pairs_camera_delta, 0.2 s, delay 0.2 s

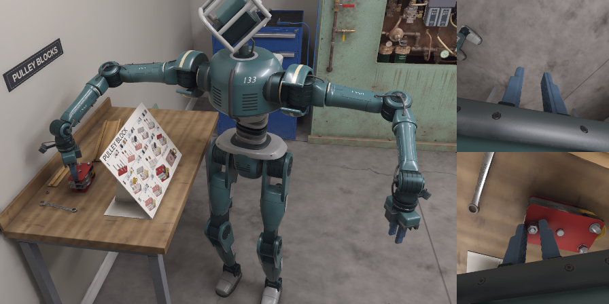R -606 88 1621, 4 83 55, -38 -50 78, 19. L 517 259 1271, 4 83 56, 21 54 -82, 26. Base. Camera 1042, -4 -83 -56

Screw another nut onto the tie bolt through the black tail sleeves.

R: position x=+0 y=+0 z=+0 grip=-12 | L: position x=+0 y=+0 z=+0 | base forward=+0 left=+0 turn_left=+0.0
